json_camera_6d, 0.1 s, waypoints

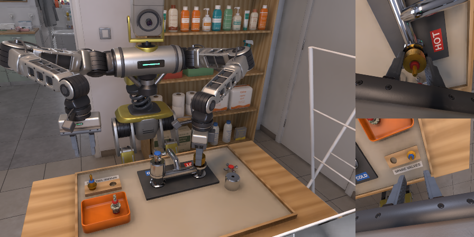R -286 100 779, -3 90 45, -96 9 -25, 36. L 75 137 876, -2 89 45, 19 -43 88, 40. Base. Camera 1437, 2 -90 -44
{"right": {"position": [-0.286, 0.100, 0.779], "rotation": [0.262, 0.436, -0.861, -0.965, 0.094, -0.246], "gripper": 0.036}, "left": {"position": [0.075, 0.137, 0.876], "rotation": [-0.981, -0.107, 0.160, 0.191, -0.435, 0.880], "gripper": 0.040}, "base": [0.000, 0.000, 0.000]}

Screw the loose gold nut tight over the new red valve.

{"right": {"position": [-0.286, 0.100, 0.779], "rotation": [0.269, 0.433, -0.860, -0.963, 0.101, -0.251], "gripper": 0.036}, "left": {"position": [0.075, 0.137, 0.876], "rotation": [-0.789, -0.290, 0.541, 0.613, -0.341, 0.712], "gripper": 0.030}, "base": [0.001, 0.000, 0.000]}
